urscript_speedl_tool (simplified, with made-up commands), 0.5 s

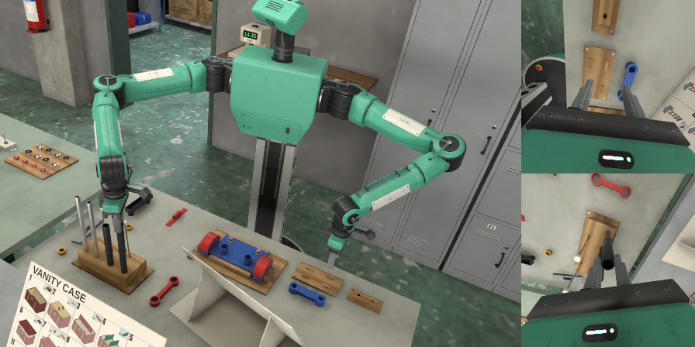R -344 882 980, 1 100 0, 4 0 -100, 21. L 349 989 1015, 0 100 0, -47 0 -88, 50. Base. Camera 1141, 6 55 83, 99 -10 0

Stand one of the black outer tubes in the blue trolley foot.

right: speedl(in_tool([0.132, -0.027, -0.116, 0.00, 0.00, 0.29]), a=5)
right: rq_move(254)
left: speedl(in_tool([-0.001, 0.000, 0.000, 0.00, 0.00, 0.00]), a=5)
left: rq_move(139)
set_base([0.000, 0.000, 0.000])
